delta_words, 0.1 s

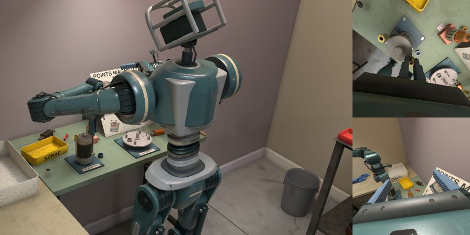R -152 746 1860, -91 7 -40, -41 -6 91, 110. L -260 921 1591, 0 100 0, 32 0 95, 12. Base. Camera 1891, 5 46 89, 99 -11 0

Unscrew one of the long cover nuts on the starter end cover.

R right 0 L down 1 ccw 28 close 12 B500500500
